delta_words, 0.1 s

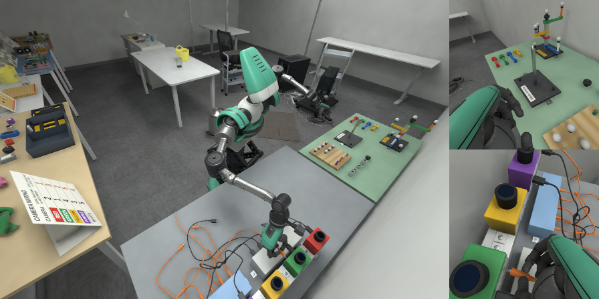R 236 780 267, 51 85 -15, -79 39 -48, 0, tips 17 35 106, 19 55 108, 6 45 63, -10 43 56, -22 42 51. L 770 758 1186, 23 88 -43, -88 0 -47, 14, tips 17 -27 107, 17 -68 108, 6 -43 74, -10 -40 66, -21 -39 59. Base. Camera 1748, 2 68 74, 100 -2 0

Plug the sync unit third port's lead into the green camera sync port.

R right 1 up 1 away 1 tipaway 0 open 1t500507496i501492495m500500500r501500500l501499500 L right 0 close 1t500500500i500500500m500500500r500500500l500500500 B500500500
